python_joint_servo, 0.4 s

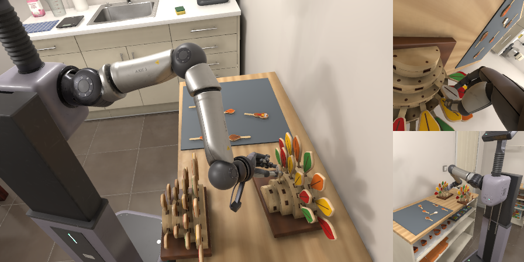R joints 140 68 -99 95 -59 93 -54, 34 -671 119, 24 -92 -32, 87 35 -36, 16, tips 13 19 104, 12 58 105, 6 37 56, -9 36 50. Torso joints 823. Base. Camera -463 -629 712, 70 25 -67, 24 -97 -11
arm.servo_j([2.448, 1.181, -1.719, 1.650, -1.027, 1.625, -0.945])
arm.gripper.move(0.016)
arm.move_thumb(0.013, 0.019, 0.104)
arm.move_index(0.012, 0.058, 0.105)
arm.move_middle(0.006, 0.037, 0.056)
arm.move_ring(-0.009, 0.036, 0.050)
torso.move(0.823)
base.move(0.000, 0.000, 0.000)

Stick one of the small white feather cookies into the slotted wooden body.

arm.servo_j([2.448, 1.188, -1.715, 1.645, -1.028, 1.624, -0.947])
arm.gripper.move(0.020)
arm.move_thumb(0.013, 0.016, 0.104)
arm.move_index(0.012, 0.061, 0.105)
arm.move_middle(0.005, 0.037, 0.056)
arm.move_ring(-0.009, 0.035, 0.049)
